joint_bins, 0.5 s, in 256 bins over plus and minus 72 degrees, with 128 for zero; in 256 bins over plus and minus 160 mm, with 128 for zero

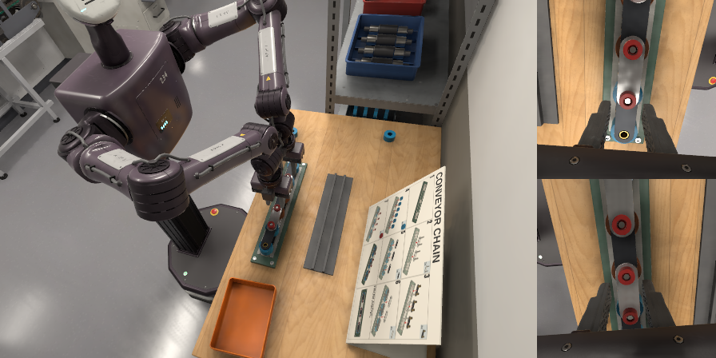R joints 106 21 -117 103 -66 10 79, 450 -69 103, 0 0 -100, 100 1 0, 34. L joints 109 18 -121 102 -62 12 83, 451 61 102, 0 0 -100, -100 0 0, 34. Torso joints 799. Base. Camera 692 -545 944, -28 53 -80, 94 31 -12

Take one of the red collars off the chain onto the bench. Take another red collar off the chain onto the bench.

128 127 128 127 128 128 128 78 128 128 128 128 128 128 128 80 128 128 128 128
